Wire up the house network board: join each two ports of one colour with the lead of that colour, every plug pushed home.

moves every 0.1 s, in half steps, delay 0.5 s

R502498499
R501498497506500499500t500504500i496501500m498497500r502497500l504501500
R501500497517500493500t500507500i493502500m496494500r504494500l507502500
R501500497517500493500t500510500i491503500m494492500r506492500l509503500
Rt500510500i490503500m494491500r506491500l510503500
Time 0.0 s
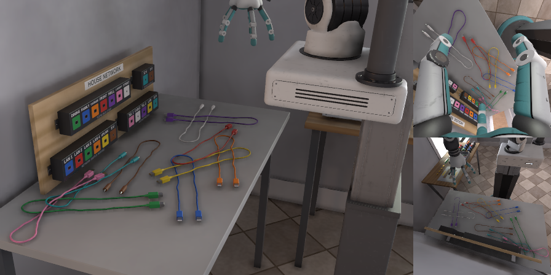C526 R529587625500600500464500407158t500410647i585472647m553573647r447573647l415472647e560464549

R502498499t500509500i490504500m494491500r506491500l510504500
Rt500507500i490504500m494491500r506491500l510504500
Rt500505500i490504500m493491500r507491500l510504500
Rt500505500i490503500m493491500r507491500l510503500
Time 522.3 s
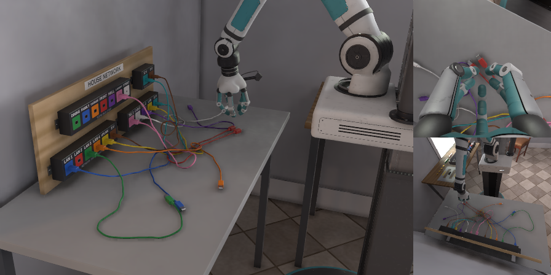C526 R526663641517598513426521437030t500477647i522493647m514518647r486519646l478493647e561518597

R503498501
hold
hold
R512514500501498502500
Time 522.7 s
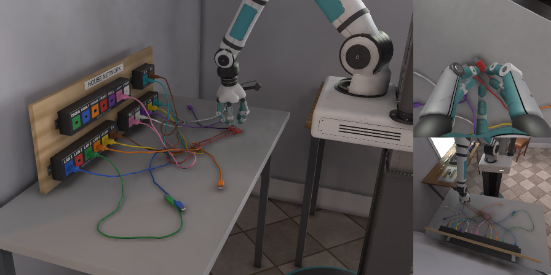C526 R526668641516598513426521437030t500477647i522493647m514518647r486519646l478493647e559521599

R522530502501496502500
R521534504498496501500
R512530505497498502500
R507526505497500504500
R505520504
R504510503499500503500
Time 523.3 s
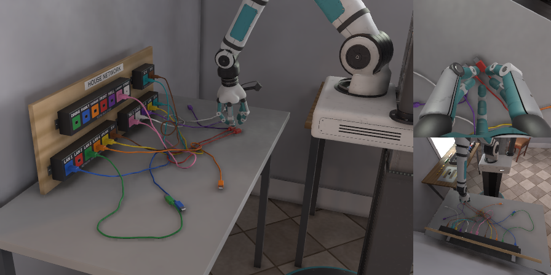C526 R527670642516598514426521436030t500477647i522493647m514518647r486519646l478493647e558522601

R500504504
hold
R501502502l498500501
hold
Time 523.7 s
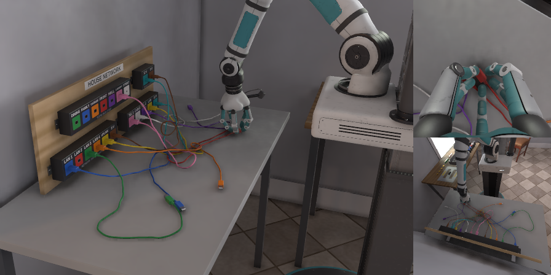C526 R530677643514598512427518435030t500477647i522493647m514518647r486519646l479493646e557525604

hold
R497502499i498501500m498498500r501498500l501501501
R495504498i495501500m497496500r503496500l503501501
R496504497m497496500l504502501
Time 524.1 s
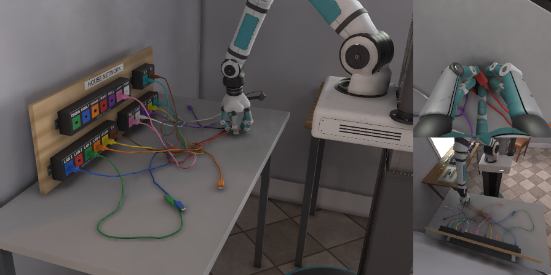C526 R530678644513598512426518435030t500477647i522493647m514518647r486519646l480493646e557526605

Ri495501500m499499500r503496500l505502500
Ri495502500r501500500l506502500
Ri495502500l506502499
Ri495502500l506502499
R501502497t500503499i498501499m498498499r501498499l502501499
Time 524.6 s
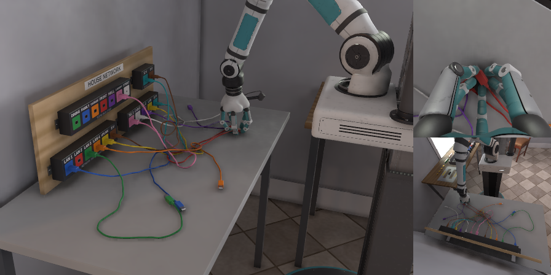C526 R529678643513598512426518435028t500475647i519494647m512516647r488517647l482494647e557526605

R501496497503500496500t500512494i486504491m490487492r509486492l515505491
R500486496507500492500t500522488i474508480m482477481r517476481l527509479
R496474493511500487500t500527484i466511472m478471473r522471473l535511470
R496466493513500486500t500522486i468511472r521473474
